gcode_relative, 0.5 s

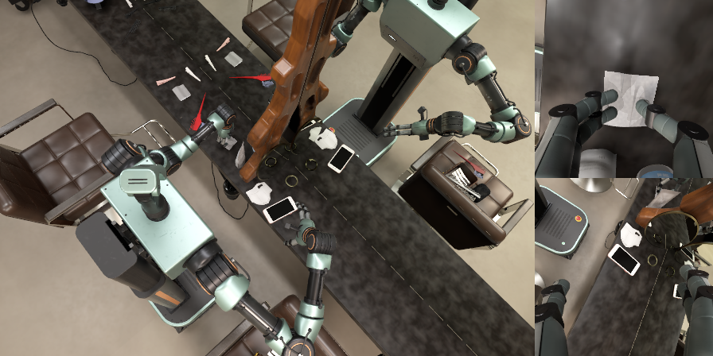R 401 -256 1048, 15 50 -85, 81 43 40, 126, tips 0 -75 146, 12 74 147, -12 74 147. L 528 289 743, 0 0 -100, 97 26 0, 21, tips 0 23 145, 12 -15 146, -12 -15 147. Camera 8 -383 2367, 31 23 -92, 74 -66 9

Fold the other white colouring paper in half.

T1 G91 G1 X-0.9 Y-0.4 Z0.2
T2 G91 G1 X-0.8 Y-0.5 Z-7.7 A0.9 B-4.5 C0.0 S21.1
